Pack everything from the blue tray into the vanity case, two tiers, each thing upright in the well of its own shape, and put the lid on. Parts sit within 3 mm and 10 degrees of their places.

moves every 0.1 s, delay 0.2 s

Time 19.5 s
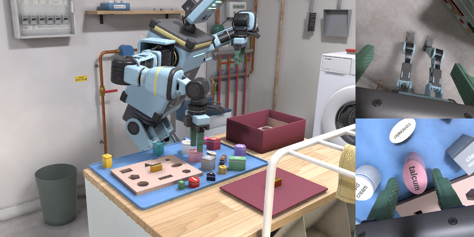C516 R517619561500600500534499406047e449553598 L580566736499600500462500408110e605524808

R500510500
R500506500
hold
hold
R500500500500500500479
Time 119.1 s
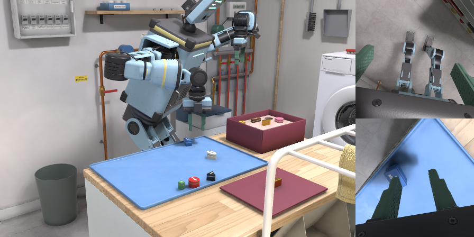C516 R515618605501600500599499514039e439549603 L580566736499600500462500408110e605524808

R492505498
R498501500500499501500
R500500500
R501500499500500500500
R501503498
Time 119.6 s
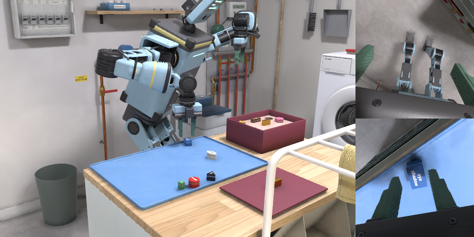C516 R510621604501600500597499526039e435547605 L580566736499600500462500408110e605524808

R502508497
R502510498
R501509499
R500508500
R500508500
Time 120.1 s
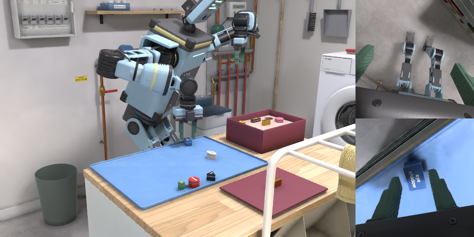C516 R511624603501600500597499526039e436548604 L580566736499600500462500408110e605524808

R500505500
R500502500
hold
R500500500500499500479
hold
hold
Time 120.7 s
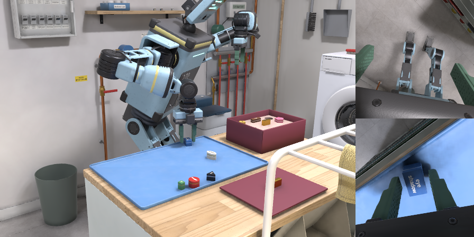C516 R511626603501600500597499526039e437548604 L580566736499600500462500408110e605524808

hold
hold
hold
R501483500500501500500
R505465500500502500500
R516455502500505500500
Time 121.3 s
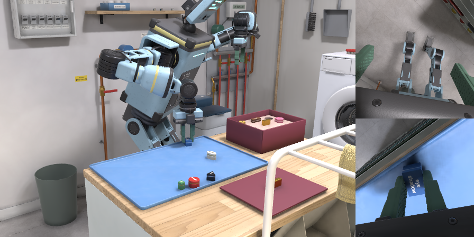C516 R511624603501600500597499526024e436548604 L580566736499600500462500408110e605524808

R529454505501509500500
R544462506501514501500
R555472507500518501500
R562483509500520500500
R564490509500521500500e568511484
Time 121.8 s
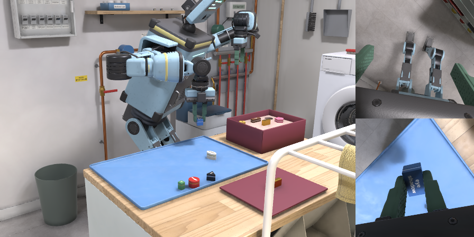C516 R529602606500600501600500506024e452551597 L580566736499600500462500408110e605524808

R564496509500521500500e569507491
R564499509499521499500
R564503510499521499500
R564503509500521500500
R564503509500521500500
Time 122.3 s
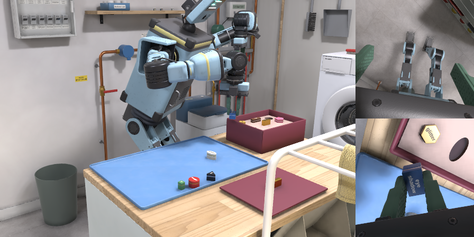C516 R564600611500600500594500466024e489557593 L580566736499600500462500408110e605523808

R564503509499521499500
R564504509499521499500
R564506509499521499500e557497529
R561508508499520499500
R557509507499519499500
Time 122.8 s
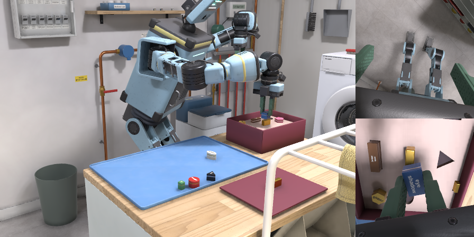C516 R598601616500600500574500433024e523558604 L580566736499600500462500408110e605523808

R542512505500514499500
R526514503499508499500
R512511499499504499500
hold
hold
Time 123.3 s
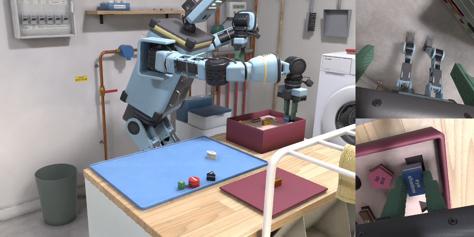C516 R618606618500600499557499418024e540558619 L580566736499600500462500408110e605523808

R500501500
hold
R501502500
R501504500
R501506501
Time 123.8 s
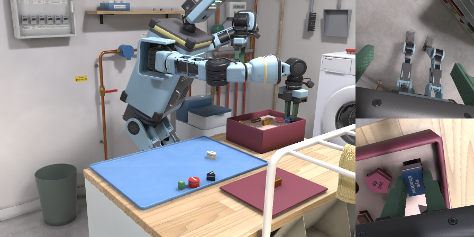C516 R618606618501600499557498418024e540558619 L580566736499600500462500408110e605523808

R500506501
R500505500
R500505499
R500505499
R500505500
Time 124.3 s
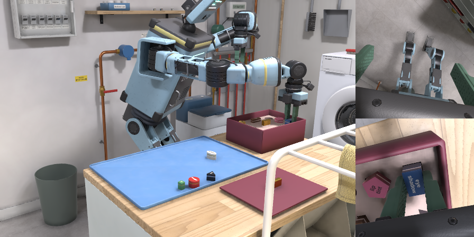C516 R618609618501600499557498418024e541559619 L580566736499600500462500408110e605523808

R500505500
R500504500
hold
hold
R500500500
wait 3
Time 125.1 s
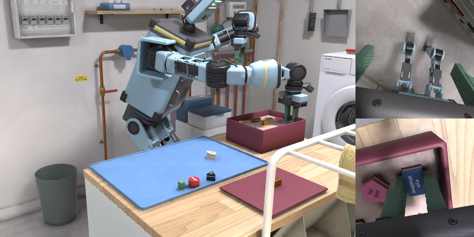C516 R618611618501600499557498418024e541560620 L580566736499600500462500408110e605523808

R500500500500500500510
R500500500500500500507
hold
R499491499
R497478498500501500500
R489470493500505500500
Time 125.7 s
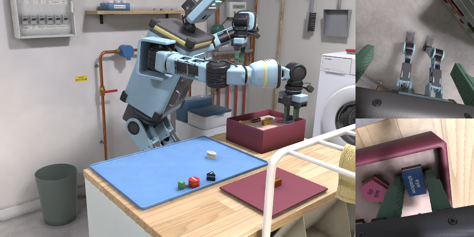C516 R618611618501600499557498418031e540560619 L580566736499600500462500408110e605523808

R478470487500510500500
R466478479500516500500
R456488473500521500500
R449499470501523500500
R448505469501524500505
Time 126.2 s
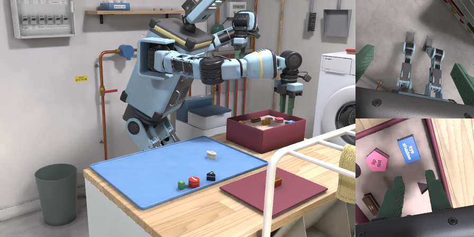C516 R607597611501600498541498409031e527555607 L580566736499600500462500408110e605523808

R448508469501525501500
R448509469500525501500
R448509469500524501500
R448508469501524500500
R448509469501524500500
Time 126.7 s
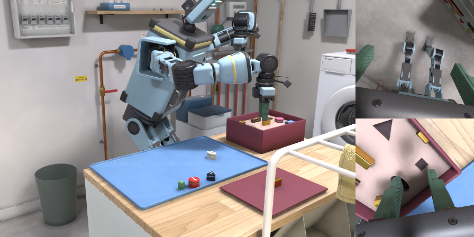C516 R579601595501600499496499400036e499558595 L580566736499600500462500408110e605523808

R448510469500524501500
R449511469500524501500
R450513469500523500500
R451518471500522500500
R455523473500521500500
